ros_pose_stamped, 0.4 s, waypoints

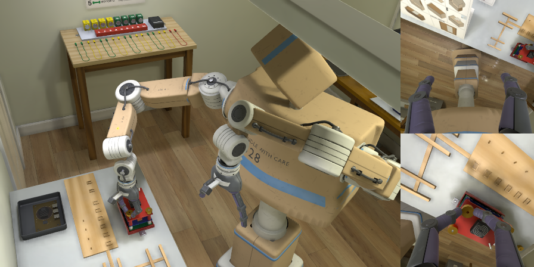R 315 -399 930, 0 1 -100, 9 -100 -1, 19, tips 0 -17 145, 0 18 146. L 284 -21 1233, 0 0 -100, 0 -100 0, 126, tips 0 75 146, 0 -74 147. Base. Camera 915 409 2095, -60 -50 -62, -67 74 5
right_pose: {position: {x: 0.3154, y: -0.3991, z: 0.9299}, orientation: {x: -0.999, y: -0.043, z: 0.000, w: 0.003}}
right_gripper: {position: 0.0192}
right_thumb: {thumb_x: 0.0000, thumb_y: -0.0175, thumb_z: 0.1454}
right_index: {index_x: 0.0000, index_y: 0.0183, index_z: 0.1462}
left_pose: {position: {x: 0.2841, y: -0.0207, z: 1.2329}, orientation: {x: -1.000, y: 0.000, z: 0.001, w: 0.001}}
left_gripper: {position: 0.1261}
left_thumb: {thumb_x: 0.0000, thumb_y: 0.0746, thumb_z: 0.1460}
left_index: {index_x: 0.0000, index_y: -0.0740, index_z: 0.1466}
base: {forward: 0.0000, left: 0.0000, turn_left: 0.000}

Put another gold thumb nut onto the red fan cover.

right_pose: {position: {x: 0.3154, y: -0.3991, z: 0.9179}, orientation: {x: -0.999, y: -0.041, z: 0.001, w: 0.003}}
right_gripper: {position: 0.0043}
right_thumb: {thumb_x: 0.0000, thumb_y: -0.0077, thumb_z: 0.1417}
right_index: {index_x: 0.0000, index_y: 0.0019, index_z: 0.1401}
left_pose: {position: {x: 0.2838, y: -0.0206, z: 1.2329}, orientation: {x: -1.000, y: 0.000, z: 0.001, w: 0.001}}
base: {forward: 0.0004, left: 0.0003, turn_left: -0.001}
